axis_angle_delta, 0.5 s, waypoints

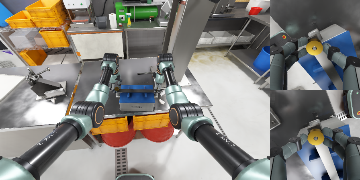R 651 -158 166, 0 0 -100, -95 32 0, 28, tips 0 -23 145, 12 22 147, -12 22 146. L 654 127 165, 0 0 -100, 84 -53 0, 26, tips 0 22 146, 12 -21 147, -12 -21 147. Base. Head 0 49. Camera 134 0 753, 65 0 -76, 0 -100 0

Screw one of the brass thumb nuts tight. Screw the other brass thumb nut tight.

right position: 0.0 0.0 -0.1; rotation: 0.00 -0.01 -1.00 37.2; gripper: 0.9; thumb: 0.0 0.7 -0.2; index: 0.0 -0.6 -0.2; middle: 0.0 -0.5 -0.2
left position: -0.1 -0.1 0.0; rotation: 0.00 0.00 -1.00 37.5; gripper: 0.8; thumb: 0.0 -0.9 -0.3; index: 0.0 0.8 -0.2; middle: 0.0 0.5 -0.1
base: 0.0 0.0 0.0
